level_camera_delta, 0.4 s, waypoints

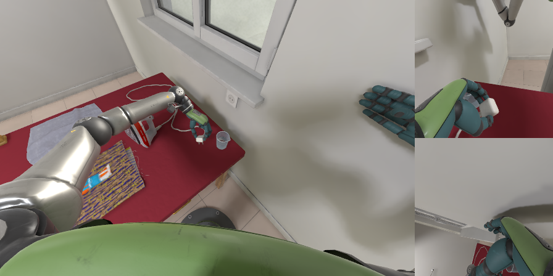R 347 185 205, -84 -5 53, 50 29 82, 96, tips 15 -12 123, 21 106 124, 4 106 125, -13 107 122, -28 104 102. L -33 566 374, 2 91 -42, -97 12 20, 30, tips 15 -24 124, 25 -69 125, 6 -69 125, -10 -43 56, -22 -42 51. Camera 1438, 0 84 54, 100 0 0

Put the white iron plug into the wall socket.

R500500500 L523492548489450495485t507456479i496524492m499524489r500501500l501501501
